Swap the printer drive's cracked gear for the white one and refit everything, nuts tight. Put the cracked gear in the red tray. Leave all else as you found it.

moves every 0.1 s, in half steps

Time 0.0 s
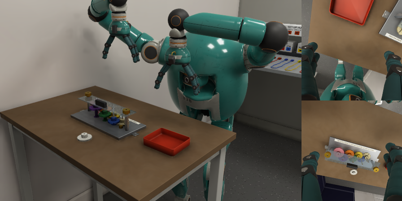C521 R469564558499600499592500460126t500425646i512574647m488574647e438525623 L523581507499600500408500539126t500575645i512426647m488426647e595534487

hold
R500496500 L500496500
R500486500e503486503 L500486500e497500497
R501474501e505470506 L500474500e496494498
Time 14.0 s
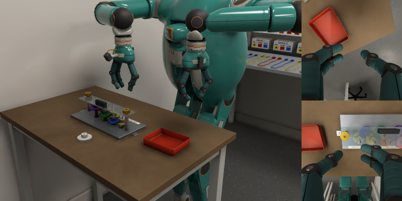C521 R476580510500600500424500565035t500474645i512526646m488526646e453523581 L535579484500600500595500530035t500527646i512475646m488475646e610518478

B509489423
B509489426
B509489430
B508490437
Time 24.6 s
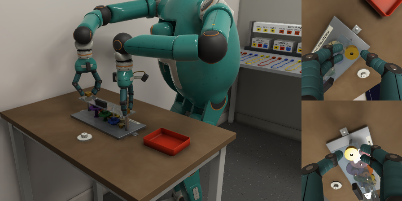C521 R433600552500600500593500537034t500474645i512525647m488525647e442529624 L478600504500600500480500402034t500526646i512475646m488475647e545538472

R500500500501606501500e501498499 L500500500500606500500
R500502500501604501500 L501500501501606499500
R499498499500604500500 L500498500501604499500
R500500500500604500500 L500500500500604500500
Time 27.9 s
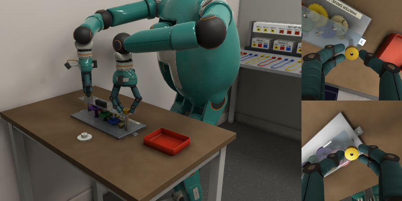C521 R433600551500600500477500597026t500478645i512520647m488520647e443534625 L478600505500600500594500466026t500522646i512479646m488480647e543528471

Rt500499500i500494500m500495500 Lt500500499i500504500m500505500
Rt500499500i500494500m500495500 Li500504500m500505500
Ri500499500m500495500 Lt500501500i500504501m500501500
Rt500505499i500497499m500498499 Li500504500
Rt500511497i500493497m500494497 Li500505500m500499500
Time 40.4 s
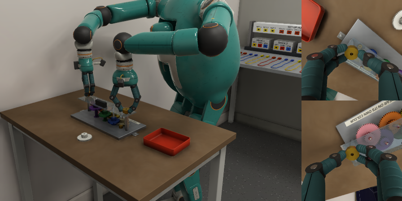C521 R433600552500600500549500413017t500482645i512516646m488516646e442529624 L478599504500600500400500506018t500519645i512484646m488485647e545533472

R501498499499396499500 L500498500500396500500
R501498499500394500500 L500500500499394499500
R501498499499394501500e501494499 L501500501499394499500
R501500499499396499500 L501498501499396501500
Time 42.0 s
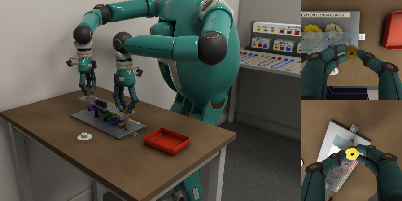C521 R433599551500600500522500598018t500481645i512516646m488516646e442527624 L478599504500600500570500428018t500519645i512483647m488485647e546540473

hold
Rt500508497i500494498m500494498 Lt500492498i500507498m500506498
Rt500499500i500499500m500499500 Lt500501500i500501500m500501500
Rt500499500i500501500m500501500 Lt500501500i500499500m500499500
Rt500498500i500503500m500503500 Lt500502499i500497499m500497499
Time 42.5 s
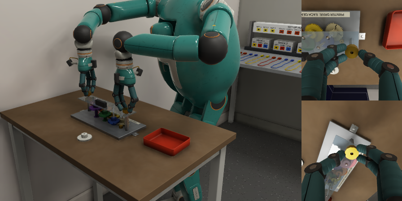C521 R433598551500600500522500598022t500479646i512518647m488517647e442527624 L477598504499600500570500428022t500522646i512482648m488484647e546540473

Rt500497499i500504499m500504499 L501498501t500503499i500496499m500496499
Rt500495499i500507499m500507499 Lt500506500i500493500m500492500
R499502501t500496500i500506500m500506500 Lt500504500i500494500m500493500
hold
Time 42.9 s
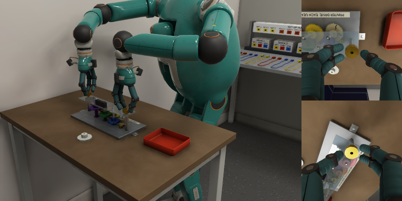C521 R433598552500600500522500597032t500475645i512524646m488523646e442527624 L478598505500600500570500428033t500526645i512476647m488477647e546540473

Li500499500
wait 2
R500498500m500501500 L500498500
R500498500500510500500 L500498500500510500500
R500500500500526500500 L500500500500526500500
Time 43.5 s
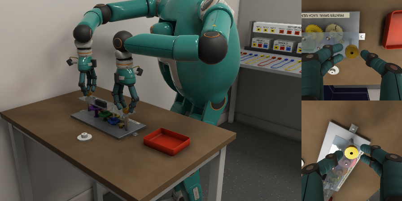C521 R433598552500600500525500597034t500474646i512525647m488525646e442527624 L478598505500600500568500426034t500526645i512475647m488475646e546540473

R500502500501550501500 L500502500501552499500
R500502500501578501500 L500502500501580499500
R500502500500596500500 L500500500501596501500
R500500500500602500500e499500501 L500500500501600501500
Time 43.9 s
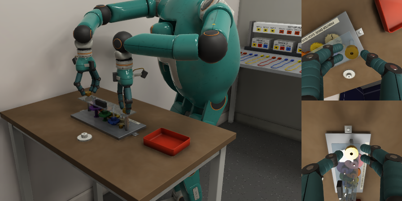C521 R433599552500600500571500571034t500474646i512525647m488525646e442528624 L478598505500600500520500402034t500526645i512475647m488475646e546538472

R500500500501602501500 L500500500500602500500
R499500499501602501500 L500500500500602500500
R501500499500602500500 L500500500501602499500
R500500500500602500500e500498500 L500502500501602499500
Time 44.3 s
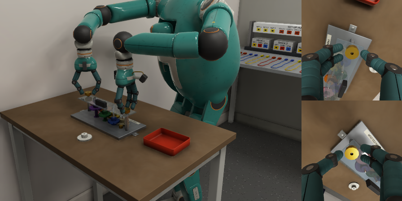C521 R433599551500600500600500502034t500474646i512525647m488525646e442529624 L478599505500600500447500415034t500526645i512475647m488475646e545536472

R499502501501602501500 L499502499501602501500
R499500499501602501500 L499500499501602501500
R501502499500602500500 L500500500500602500500
R500500500500602500500e499498501 L499500501500602500500
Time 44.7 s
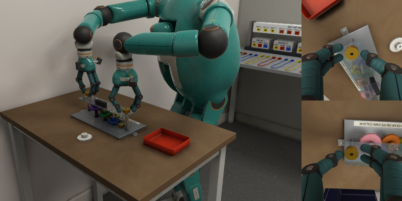C521 R433599551500600500579500439034t500474646i512525647m488525646e442529624 L478599504500600500406500467034t500526645i512475647m488475646e545535472

R499500501500588500500 L499500501500588500500
R500500500501564501500 L501502499501564499500
R500500500500538500500 L501500499501538499500
R500500500500516500500 L500500500500516500500
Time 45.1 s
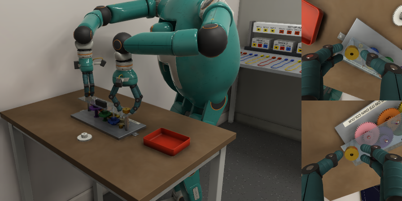C521 R433599551500600500531500405034t500474646i512525647m488525646e442529625 L478599504500600500403500526034t500526645i512475647m488475646e545534472

hold
hold
R500500500500500500500
Rt500505500i500495500m500495500 Lt500495500i500506500m500504500
hold
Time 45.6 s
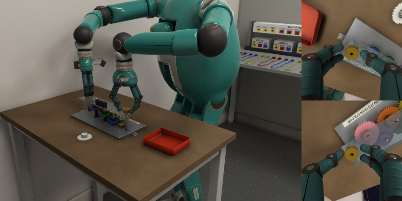C521 R433600552500600500529500404030t500476646i512523647m488523646e442529625 L478599505500600500404500527030t500524645i512477647m488477646e545534472

Rt500505500i500495500 Li500506500m500504500
Rt500505500i500495500m500495500 Lt500495500i500506500m500504500
Rt500501500i500495500m500495500 Li500506500m500504500
Ri500495500m500495500 Lt500501500i500506500m500504500
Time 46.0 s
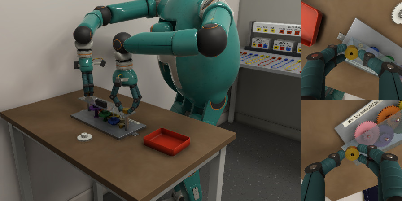C521 R433600552500600500530500404022t500479646i512518647m488518647e442529625 L478599505500600500404500527021t500521646i512483648m488481646e545534472

Rt500499500i500500499m500495500 Lt500501500i500501499m500504500
Rt500505498i500497499m500498499 Li500500499m500505500
R500500500t500512496i500493498m500495498 Lt500495498i500505498m500501499
Rt500514495i500491497m500493497 Lt500489496i500509497m500505498
Lt500487496i500511497m500507497
Ri500491497
R501498499500490500500 L500498500500492500500
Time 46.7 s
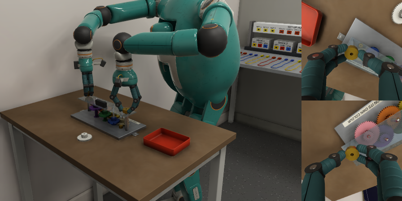C521 R433600552500600500530500404019t500480645i512517647m488516646e442529625 L478599505500600500404500527019t500519645i512484647m488483646e545534472

R500498500500474500500 L500498500500474500500
R500498500500450500500 L500500500500448500500
R500498500499422499500 L500500500499420501500e501500499
R501498499499404499500 L501498501499404501500
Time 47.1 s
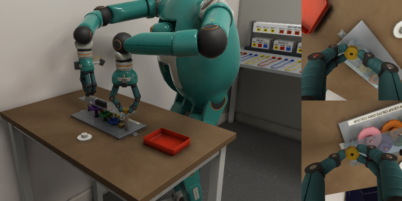C521 R433600552500600500562500422019t500480645i512517647m488516646e442530625 L477599504500600500401500490018t500519645i512484647m488483646e545534472

R501498499500398500500e501492499 L501498501500400500500
R501498499500398500500 L500500500500398500500
R501498499499398499500 L500500500500398500500
R501498501499398499500 L501498501499398501500
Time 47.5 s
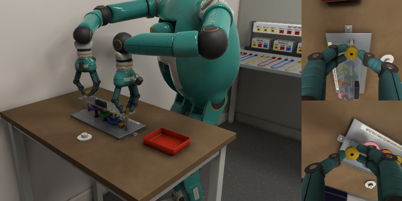C521 R433600551500600500599500486019t500480645i512517647m488516646e442529624 L478599504500600500435500424018t500519645i512485647m488483646e545536472

R501498501499398501500t500513495i500490496m500492497e500492500 L501500501497398500500
R501498501500396500500t500515494i500489496m500491496 L500498500499398499500
R501496501499396499500t500517494i500487496m500489496 L500498500500398500500
R501496501499398499500 L500496500499398501500i500511496m500508497
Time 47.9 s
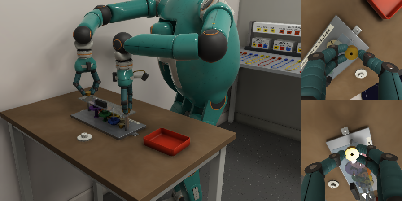C521 R433600551500600500580500559019t500481645i512517646m488516646e442528624 L478599504500600500506500400018t500519645i512485647m488483646e545538472

R501494501500398500500m500490496e497492500 L501494501499398501500t500488495
R501494501500412500500i500488495 L500494500500412500500t500487495i500512496m500509497
R501492501500436500500 L500492500500434500500t500485494i500513495m500510496
R501492501500462500500 L500492500499460501500t500484494i500514495m500511496
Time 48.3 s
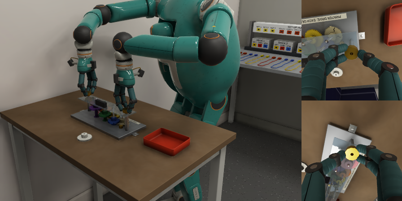C521 R433599551500600500529500596019t500481646i512517647m488516646e442528624 L478599504500600500564500424018t500519645i512485647m488484646e546541473

R501492501500484500500 L500492500499484501500
hold
hold
Rt500513495i500491496m500492497 Lt500488495i500511496m500508497
Rt500504499i500497499m500497499 Lt500496499i500504499m500503499
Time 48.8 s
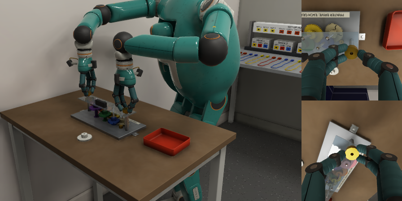C521 R433599551500600500523500597019t500481646i512517647m488516646e442528624 L478599504500600500570500428018t500519646i512484647m488484646e546541473

Rt500499500i500501500m500501500 Lt500501500i500499500m500499500
Rt500498500i500502500m500502500 Lt500502500i500498500m500498500
Rt500497499i500503499m500503499 Lt500503499i500497499m500497499
Rt500496499i500504499m500504499 L501500501t500504499i500496499m500495500
